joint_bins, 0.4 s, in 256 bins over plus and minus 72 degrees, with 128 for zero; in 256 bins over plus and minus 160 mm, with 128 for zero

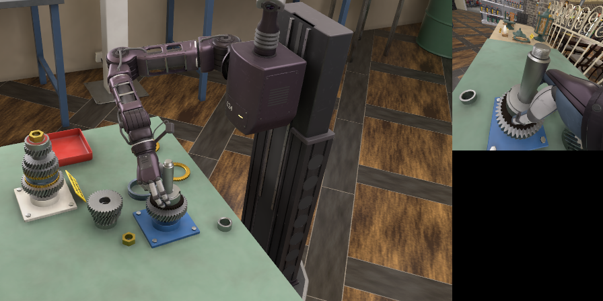R joints 82 25 -96 107 90 -38 27, 391 119 113, -39 25 -89, 50 87 3, 65, tips 12 3 105, 19 79 106, 4 82 105, -8 34 49, -18 33 44. Torso joints 589. Base. Camera 847 1045 992, -46 -68 -58, -86 50 10

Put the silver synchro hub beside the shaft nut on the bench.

143 129 134 131 142 121 131 151 128 128 128 128 127 127 128 128 128 128 129 127 128 129 128 123 128 128 128
